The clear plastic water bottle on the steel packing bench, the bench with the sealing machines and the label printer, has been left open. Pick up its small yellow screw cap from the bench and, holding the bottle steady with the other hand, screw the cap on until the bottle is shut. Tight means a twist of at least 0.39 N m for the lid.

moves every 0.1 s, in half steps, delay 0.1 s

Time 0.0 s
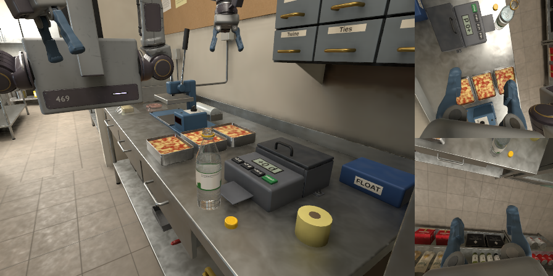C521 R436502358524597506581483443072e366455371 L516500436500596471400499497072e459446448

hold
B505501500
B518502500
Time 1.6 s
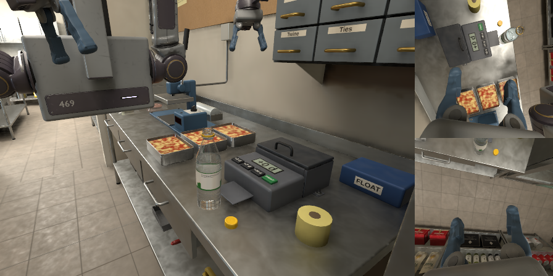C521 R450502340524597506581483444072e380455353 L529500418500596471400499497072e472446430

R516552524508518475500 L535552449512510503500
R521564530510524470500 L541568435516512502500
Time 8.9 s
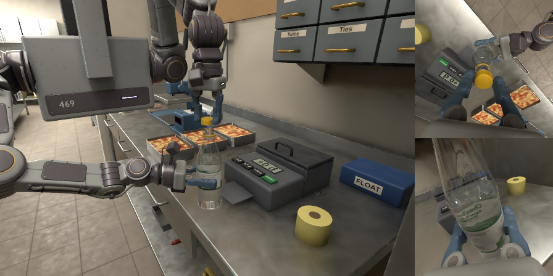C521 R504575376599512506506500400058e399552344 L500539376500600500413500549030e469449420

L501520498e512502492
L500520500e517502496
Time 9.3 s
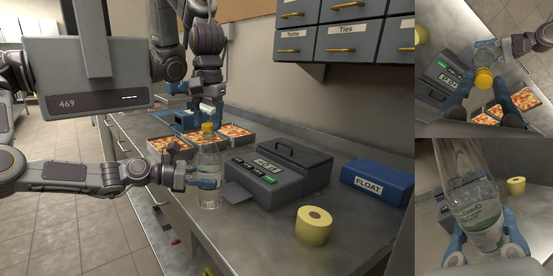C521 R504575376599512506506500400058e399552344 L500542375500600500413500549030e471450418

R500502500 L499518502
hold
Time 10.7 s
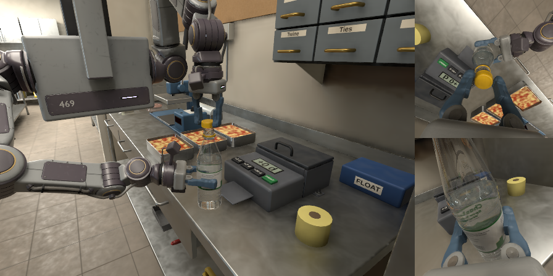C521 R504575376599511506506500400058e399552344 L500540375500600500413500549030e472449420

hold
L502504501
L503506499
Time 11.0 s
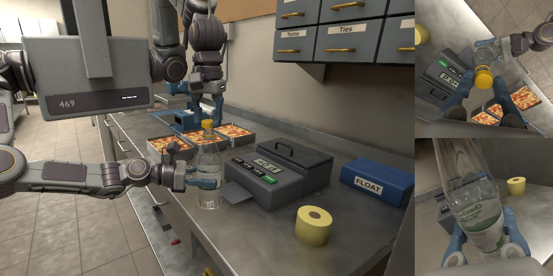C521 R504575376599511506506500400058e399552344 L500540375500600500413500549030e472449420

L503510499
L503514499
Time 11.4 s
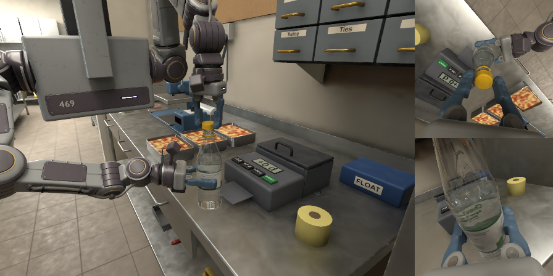C521 R504575376599511506506500400058e399552344 L500541375500600500413500549030e472450419

L500516500
L500512500
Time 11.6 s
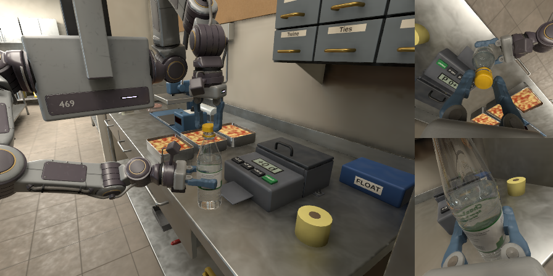C521 R504575376599511506506500400058e399552344 L500543375500600500413500549030e472450418

hold
hold
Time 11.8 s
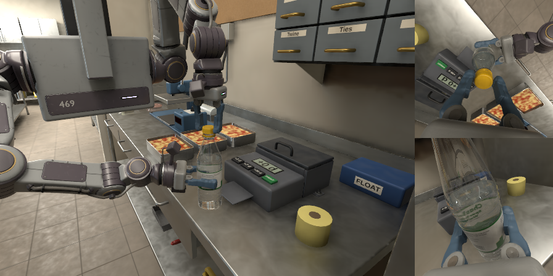C521 R504575376599512506506500400058e399552344 L501543375500600500413500549030e473450418

hold
L498506499500532500500
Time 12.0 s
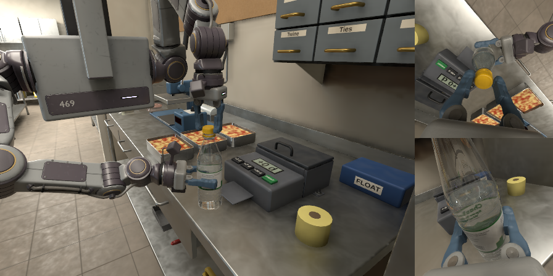C521 R505575376599512506506500400058e399552344 L501543375500600500413500549030e473450418

L498506499500564500500
L498506499500600500500e496502494
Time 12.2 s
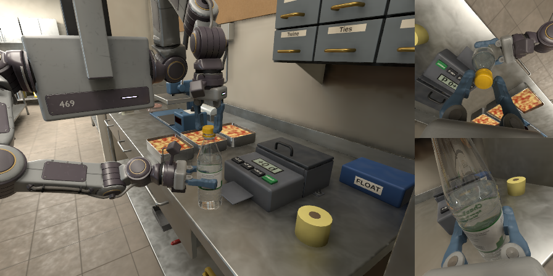C521 R505575376599512506506500400058e399552344 L501543375499600500414500552030e473450418

L500506500498622499500
L500506500498634499500e494502493
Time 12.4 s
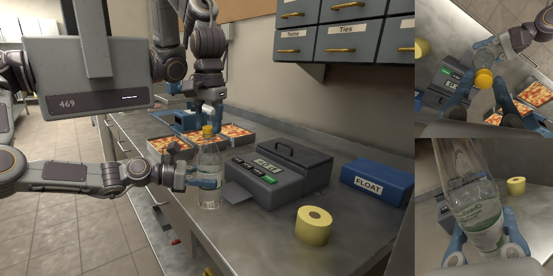C521 R505575376599512506506500400058e399552344 L500543375499600500428499570030e472450417

L500506500498640499500e500502496
L501506498498642499500
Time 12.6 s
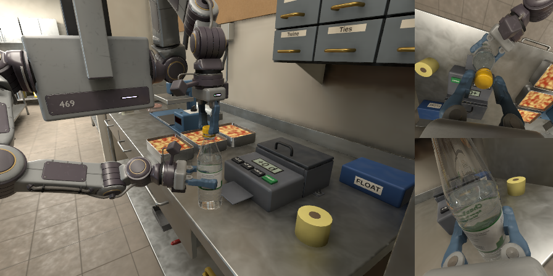C521 R505575376599512506506500400058e399552344 L500544375499600500457499590030e472450417

L501506498498642499500e504500500
L501506498498642499500
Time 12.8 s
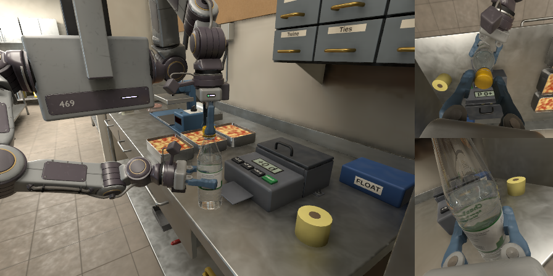C521 R505575376599512506506500400058e399552344 L500544376499600501493499600030e472450417

L499506497498642499500e506500500
L499506497498642499500
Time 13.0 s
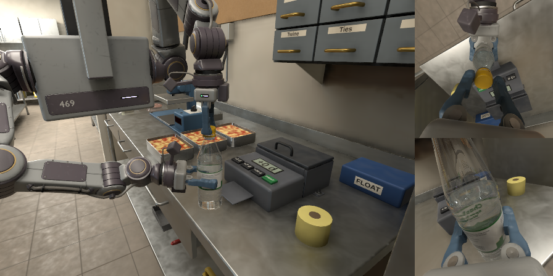C521 R505575376599512506506500400058e399552344 L501544376500600501530499595030e472451417

L499506497497642501500
L499506497497644501500e504502500
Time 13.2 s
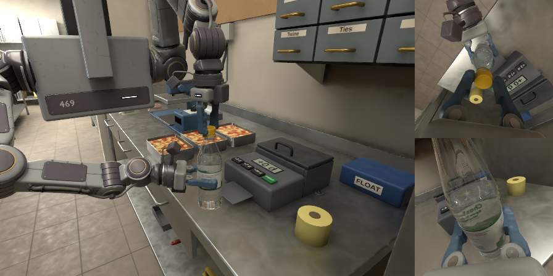C521 R505575376599512506506501400058e399552344 L501544376500600501563499577030e472450417

L499506497497644501500
L499506497497644501500e510500502
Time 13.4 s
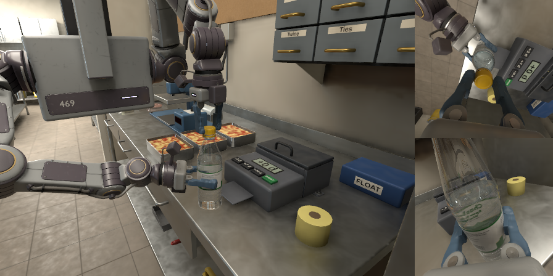C521 R505575376599512506506501400058e399552344 L501544376500600501587499549030e471451416

R499502502497500501500 L497506497499642502500e506500500
L496506499499642502500
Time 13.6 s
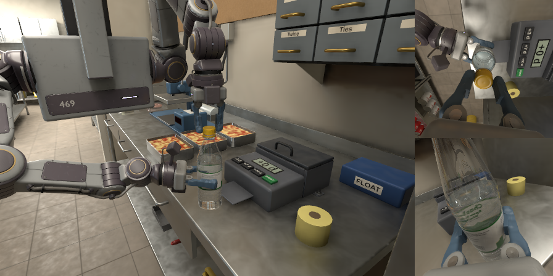C521 R505575376599511506506501400058e399552344 L501544376501600501599499512030e471451417

L496506499499644502500e506500500
L496506499499644502500
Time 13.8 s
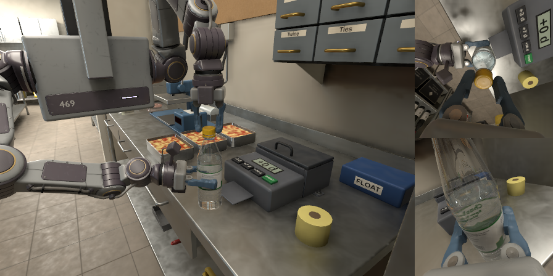C521 R504575376599511506506501400058e399552344 L501544375501600501597500475030e471451417

L496506499499644502500e507500498
L496506499499642502500e505500498
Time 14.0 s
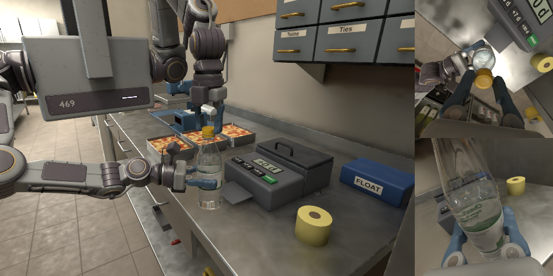C521 R504575376599511506506501400058e399552344 L501544375501600500580500440030e471451417

L496506499499642502500
L496506499499642502500e506500500
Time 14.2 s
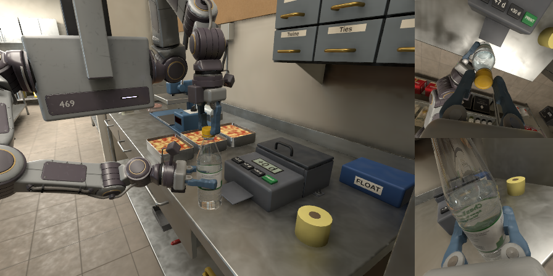C521 R504575376599511506506501400058e399552344 L501544375501600500552500415030e472451417

L496506499500640500500
L496506500500626500500
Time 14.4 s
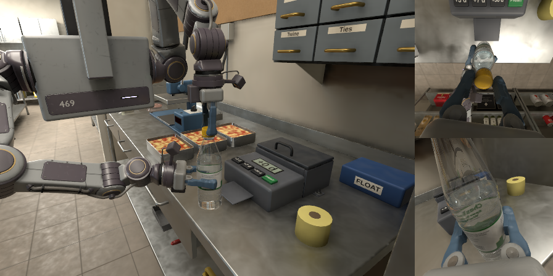C521 R504575376599512506506501400058e399552344 L501544375500600500517500402030e471451416

L497506501500604500500
L497506501500572500500
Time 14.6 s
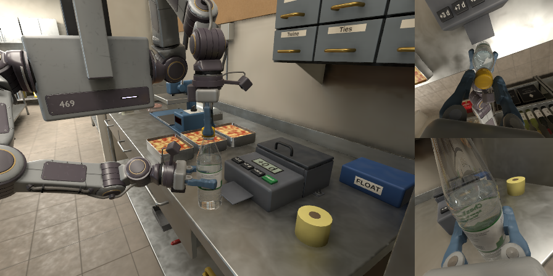C521 R504575376599512505505501400058e399552344 L501544375500600500482500402030e471451416

hold
hold
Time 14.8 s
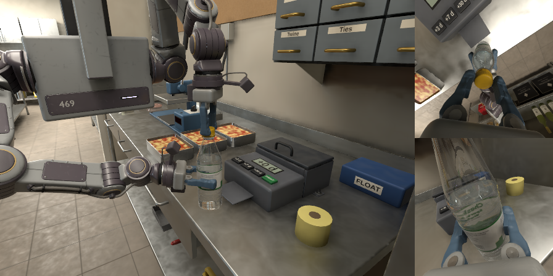C521 R504575376599512504504500400058e399553344 L501544375500600499461500408030e470451416

hold
hold
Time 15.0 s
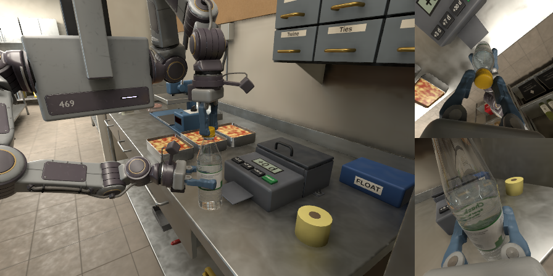C521 R504575376599512504504499400058e399553344 L501544375501600499455500411030e470451416

hold
R503500503502496501514 L497506501502506501518
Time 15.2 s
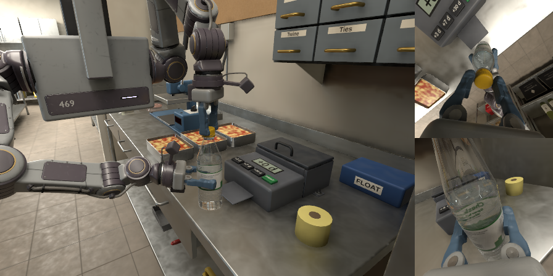C521 R504575376599512504504499400058e399553344 L501544375501600499455500411030e470451416

hold
hold
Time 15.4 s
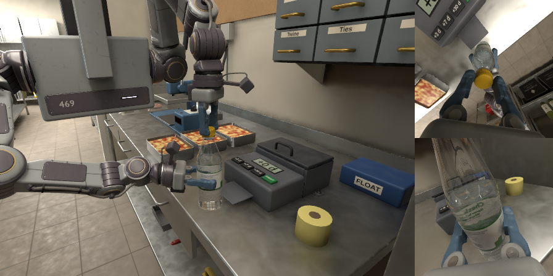C521 R504575376599512504504499400058e399553344 L501544375501600499454500411030e470451416

hold
hold
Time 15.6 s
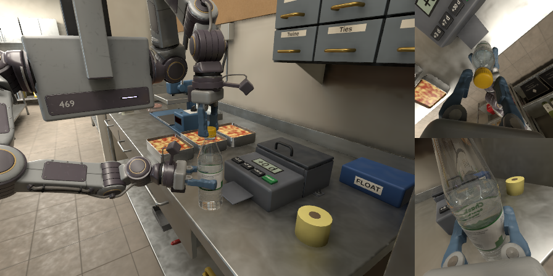C521 R504575376599512505505500400063e399552344 L501545375500600500453500412041e470451415

hold
Le509496506
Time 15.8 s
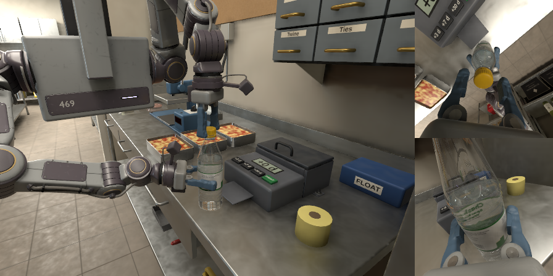C521 R504575376599512506506500400072e399552344 L501545375500600500452500412048e470451415

Le537490521
Le567488537
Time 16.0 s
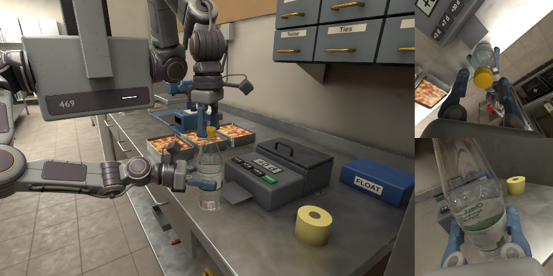C521 R504575376599512506506500400072e399552344 L500545375500600500452500412048e470451415

Le591492547
Le604500548
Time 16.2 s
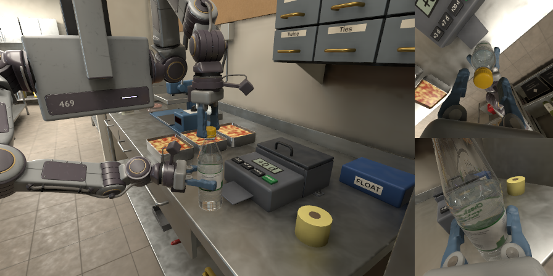C521 R504575376599512506506500400072e399552344 L501545375500600500452500412048e474450417

Le610512543
Le613524536
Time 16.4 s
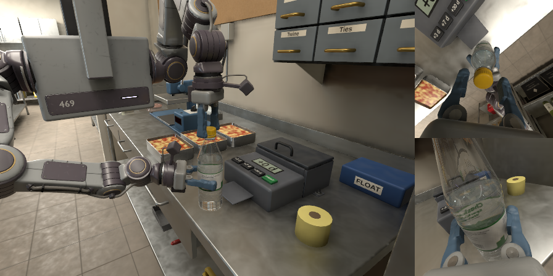C521 R504575376599512506506500400072e399552344 L501545375500600500452500412048e482450421

L500500500e611536529
Le608546521
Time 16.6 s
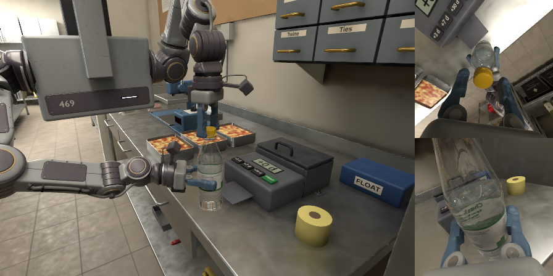C521 R504575376599512506506500400072e399552344 L500545375500600500452500412048e491451424

Le603556513
Le597564506
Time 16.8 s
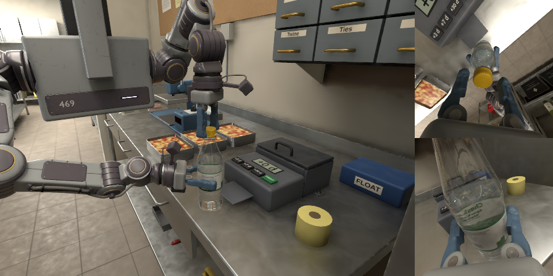C521 R504575376599512506506500400072e399552344 L500545375500600500452500412048e500454426

R491500501 L501486503500498500500e571552506
R477496499 L501462503e536524512
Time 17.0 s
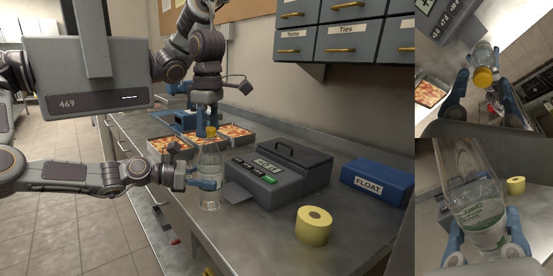C521 R504575376599512506506500400072e399552344 L500545375500600500452500412048e508459427

R458494498 L501436503e503496520
R439490495 L500414500e484480524
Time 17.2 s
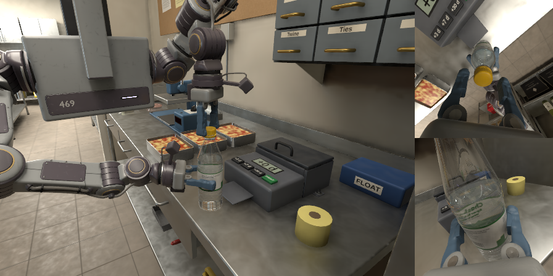C521 R503575376599512506506500400072e399552344 L500543375500600500452500412048e512462428

R429488494 L500408500e476476523
R425486494 L498414499
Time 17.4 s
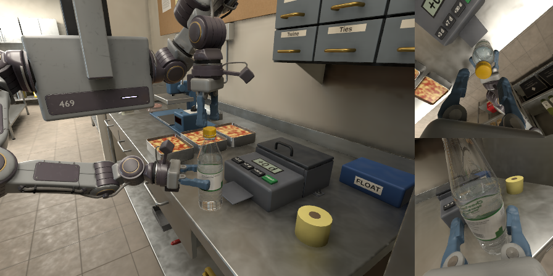C521 R499575376599512506506500400072e395552342 L500537375500600499453499412048e511461430

R429488495 L498436499
R437488496
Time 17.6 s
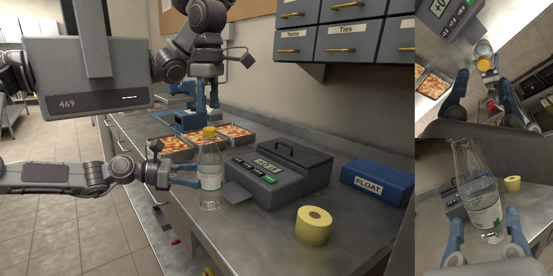C521 R493573376599513506506500400072e391552339 L500529375500600499452499412048e510459432

R454492497 L500484500
R473494498
